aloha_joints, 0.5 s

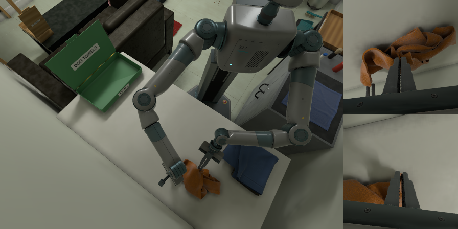R joints 78 39 -95 76 -105 76 -89, 721 -336 72, 10 -11 -99, -77 -64 0, 6. L joints 71 5 -99 91 -147 68 67, 664 -153 82, 57 -25 -78, 51 85 11, 3. Torso joints 779. Base. Camera 722 -350 1112, -34 -1 -94, -10 99 3
[1.247, 0.080, -1.726, 1.586, -2.572, 1.182, 1.175, 0.03, 1.361, 0.675, -1.655, 1.324, -1.839, 1.319, -1.557, 0.05, 0.779, 0.000, 0.000, 0.000]

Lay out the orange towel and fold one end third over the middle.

[1.416, 0.109, -1.744, 1.608, -2.258, 1.137, 0.766, 0.00, 1.409, 0.795, -1.604, 1.524, -1.827, 1.373, -1.277, 0.01, 0.779, 0.000, 0.000, 0.000]
